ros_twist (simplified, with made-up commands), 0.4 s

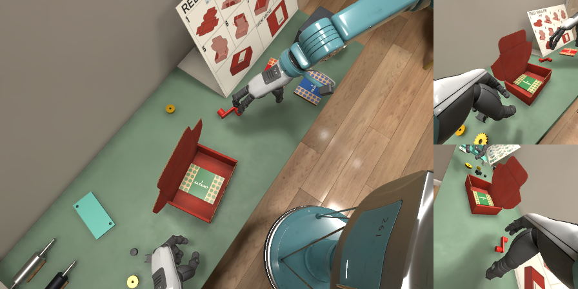R 486 -238 103, 0 1 -100, 79 61 0, 93, tips 15 -7 124, 21 100 126, 4 101 125. L 493 157 112, -22 -45 -87, -91 42 1, 11, tips 15 -29 124, 15 -66 125, 6 -44 75. Base. Camera 447 112 770, 13 -29 -95, -91 -42 0

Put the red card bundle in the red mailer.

right_twist: {linear: {x: -0.008, y: -0.272, z: -0.006}, angular: {x: 0.01, y: -0.02, z: -1.16}}
right_gripper: {position: 0.093}
right_thumb: {thumb_x: 0.000, thumb_y: 0.000, thumb_z: 0.000}
right_index: {index_x: 0.000, index_y: 0.000, index_z: 0.000}
right_middle: {middle_x: 0.000, middle_y: 0.000, middle_z: 0.000}
left_twist: {linear: {x: 0.000, y: 0.000, z: 0.000}, angular: {x: 0.00, y: 0.00, z: 0.00}}
left_gripper: {position: 0.012}
left_thumb: {thumb_x: 0.000, thumb_y: 0.000, thumb_z: 0.000}
left_index: {index_x: 0.000, index_y: 0.000, index_z: 0.000}
left_middle: {middle_x: 0.000, middle_y: 0.000, middle_z: 0.000}
cmd_vel: {linear: {x: 0.000, y: 0.000}, angular: {z: 0.000}}
